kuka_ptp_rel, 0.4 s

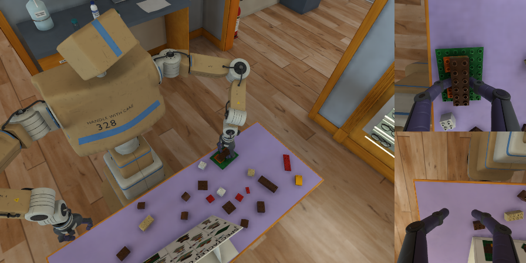R joints 111 53 -126 124 -67 -1 67, 311 -340 862, 0 0 -100, 0 100 0, 43, tips 0 -30 146, 0 30 147. L joints 82 58 -114 102 -60 -11 -41, 324 393 750, 0 0 -100, 99 12 0, 24, tips 0 21 145, 0 -20 145. Torso joints 484. Base. Camera 771 -146 1861, -47 37 -80, 60 80 2

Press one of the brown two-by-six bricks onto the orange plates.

R: PTP_REL {A1 -0.04, A2 -0.19, A3 0.03, A4 -0.32, A5 0.01, A6 0.19, A7 -0.11}
R: GRIP(43.8)
L: PTP_REL {A1 -1.79, A2 -0.95, A3 -0.25, A4 -2.24, A5 1.85, A6 -0.11, A7 -1.28}
L: GRIP(9.4)
